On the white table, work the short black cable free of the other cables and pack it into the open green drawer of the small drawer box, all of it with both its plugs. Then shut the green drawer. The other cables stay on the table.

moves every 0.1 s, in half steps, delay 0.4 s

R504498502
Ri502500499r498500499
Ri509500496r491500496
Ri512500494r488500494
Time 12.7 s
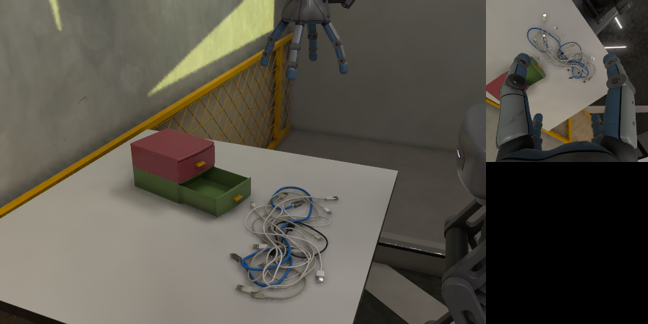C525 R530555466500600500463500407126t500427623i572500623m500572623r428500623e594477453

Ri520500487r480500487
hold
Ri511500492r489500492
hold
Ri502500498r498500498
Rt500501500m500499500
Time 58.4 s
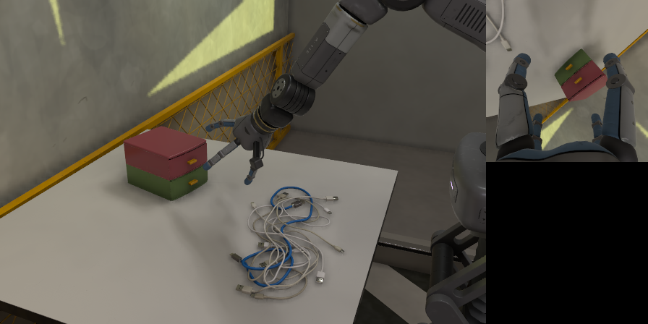C525 R496614497446573542441432543126t500428623i573500623m500572623r427500623e570519462

done
